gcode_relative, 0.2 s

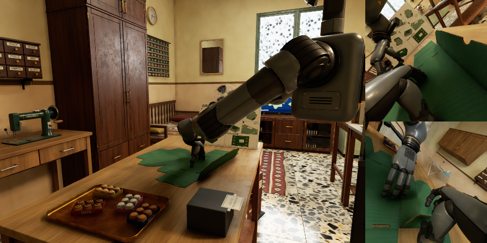R 693 -140 63, 14 18 -97, 42 88 22, 22, tips 17 20 107, 26 73 109, 6 44 75, -13 40 66. L 591 -13 16, 7 -1 -100, -19 98 -2, 96, tips 17 12 121, 29 -106 123, 6 -107 124, -18 -107 121. Camera -72 909 400, 62 -77 -15, -78 -63 -1

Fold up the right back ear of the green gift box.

T1 G91 G1 X0.5 Y0.6 Z-0.2 A0.0 B0.0 C0.0 S22.1
T2 G91 G1 X-0.2 Y0.2 Z-0.5 A0.0 B0.0 C0.0 S85.8
